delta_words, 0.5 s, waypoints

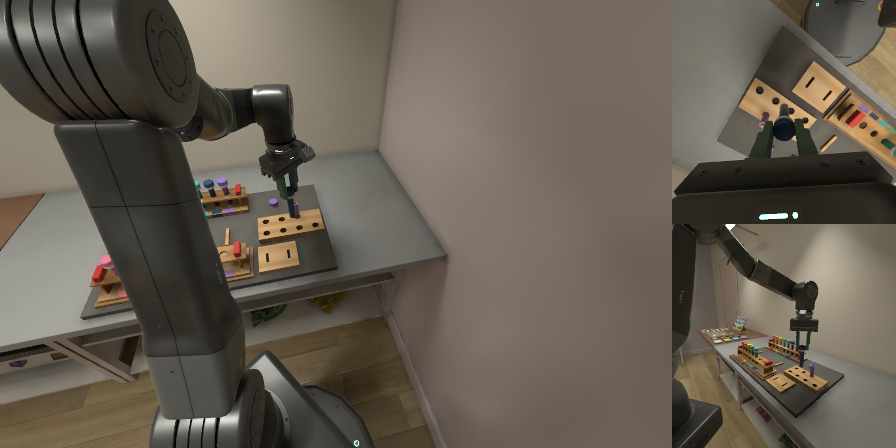R -124 453 566, 0 100 1, -60 1 -80, 29. Base. Camera 654, 0 71 70, 100 0 0

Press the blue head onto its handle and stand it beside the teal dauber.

R left 171 down 2 near 94 ccw 9 close 10 B500500500
